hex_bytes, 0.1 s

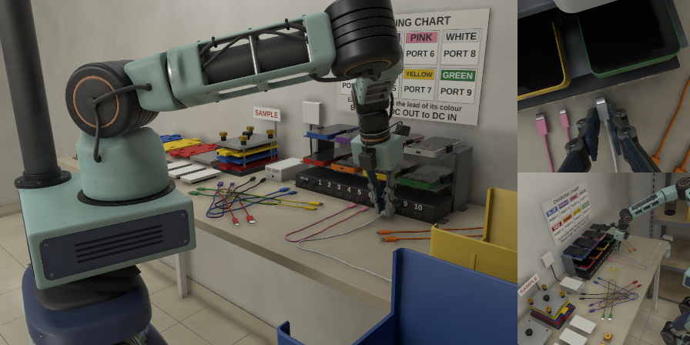R 286 386 992, 21 95 21, 70 0 -72, 15. Base. Camera 417, -1 28 96, 100 3 0

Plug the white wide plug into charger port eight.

82A80D7F37FA7C17FDFF6800800800
